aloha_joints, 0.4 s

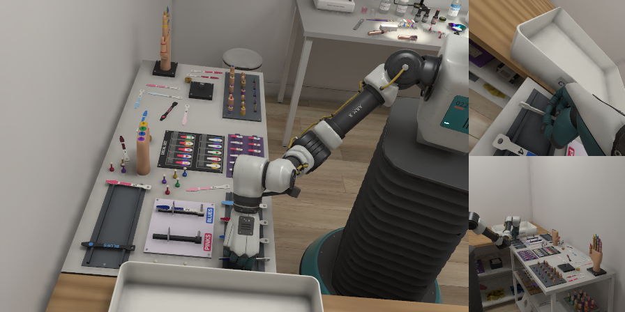R joints 41 31 86 40 -89 -21, 586 -400 12, -9 -5 -99, 93 35 -11, 0, tips 17 40 106, 19 52 108, 7 45 63, -10 43 57, -22 41 51. Torso joints 214. Base. Camera 1242 -270 854, -75 -22 -63, -36 93 11
[0.715, 0.537, 1.498, 0.704, -1.549, -0.358, 0.00, 0.017, 0.040, 0.106, 0.019, 0.052, 0.108, 0.007, 0.045, 0.063, -0.010, 0.043, 0.057, -0.022, 0.041, 0.051, 0.214, 0.000, 0.000, 0.000]

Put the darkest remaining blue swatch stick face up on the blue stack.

[0.358, 0.735, 1.728, 0.922, -0.916, -0.191, 0.00, 0.019, 0.044, 0.103, 0.021, 0.045, 0.104, 0.007, 0.045, 0.063, -0.010, 0.043, 0.056, -0.021, 0.041, 0.052, 0.214, 0.000, 0.000, 0.000]
